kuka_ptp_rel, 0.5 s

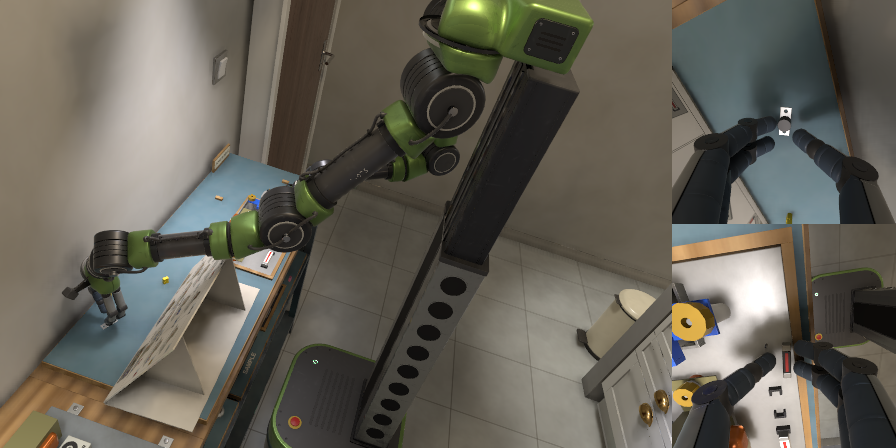R joints -31 -21 104 -27 -51 -135, 351 -101 46, 0 0 -100, -100 5 0, 17, tips 0 -17 146, 12 19 147, -12 16 147. L joints 21 30 46 31 -54 120, 633 400 60, -8 4 -100, 90 -42 -9, 17, tips 0 17 145, 12 -16 147, -12 -16 147. Torso joints 833. Base. Camera 132 1035 1021, 6 -78 -62, -95 -24 21

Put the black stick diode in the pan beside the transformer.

R: PTP_REL {A1 0.89, A2 0.44, A3 -0.51, A4 1.27, A5 1.13, A6 -2.42}
R: GRIP(4.1)
R: SET_index({index_x 0.0, index_y -4.3, index_z -0.8})
L: PTP_REL {A1 -0.04, A2 0.18, A3 -0.33, A4 0.00, A5 0.12, A6 -0.02}
